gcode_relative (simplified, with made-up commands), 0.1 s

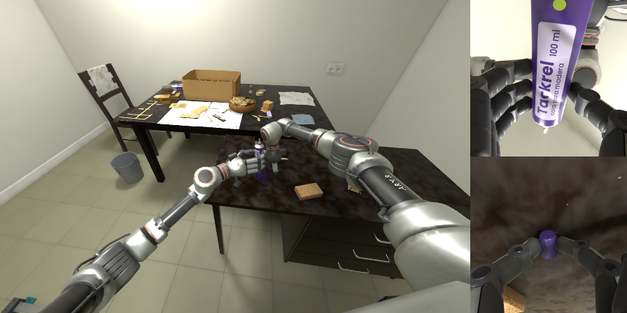R 690 -338 740, -8 -24 -97, 95 -32 0, 13, tips 0 -17 144, 23 89 140, 0 14 146, -23 86 141. L 604 -198 938, 39 -92 2, 91 38 -15, 34, tips 0 28 145, 23 -24 147, 0 -24 147, -23 -23 147. Base. Camera 133 -16 1361, 74 -14 -66, -18 -98 0

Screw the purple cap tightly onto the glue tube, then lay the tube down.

T1 G91 G1 X0.2 Y-0.1 Z20.3 A0.0 B0.0 C0.0 S0.3
T1 M100 (ring) 0.0 -1.5 0.9
T2 G91 G1 X0.0 Y0.0 Z0.0 A0.0 B0.0 C0.0 S19.5
